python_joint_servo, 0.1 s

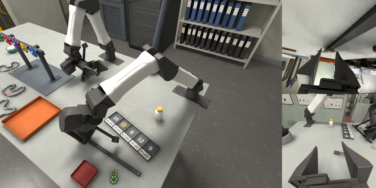R joints -1 14 137 40 13 63, 283 -128 107, -3 98 -21, 97 9 24, 75. L joints 20 51 60 41 60 -45, 565 53 16, 21 -61 -76, 95 31 1, 44. Camera 686 440 594, -56 -43 -71, -61 80 0
right.servo_j([-0.012, 0.252, 2.394, 0.704, 0.218, 1.105])
right.gripper.move(0.075)
left.servo_j([0.348, 0.893, 1.040, 0.720, 1.039, -0.780])
left.gripper.move(0.044)

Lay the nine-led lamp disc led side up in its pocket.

left.servo_j([0.336, 0.893, 1.040, 0.743, 1.026, -0.811])
